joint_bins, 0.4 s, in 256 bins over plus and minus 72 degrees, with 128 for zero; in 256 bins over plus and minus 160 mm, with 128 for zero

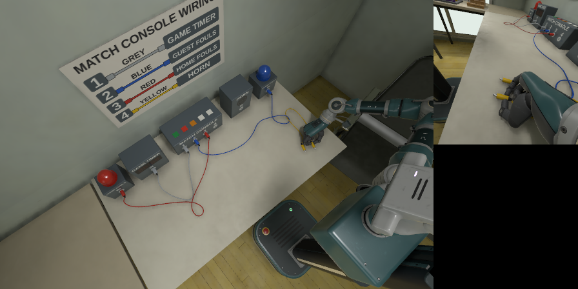R joints 79 82 -111 105 -49 55 119, 333 -266 -4, -39 17 -90, 41 91 -1, 1, tips 18 35 106, 19 56 107, 6 44 64, -10 41 57, -21 41 52. Torso joints 613. Base. Camera 255 325 1042, 33 -20 -92, -60 -80 -4

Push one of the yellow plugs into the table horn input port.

135 121 134 126 127 148 130 0 128 126 129 128 129 129 128 129 127 128 129 128 128 129 127 128 128 128 128
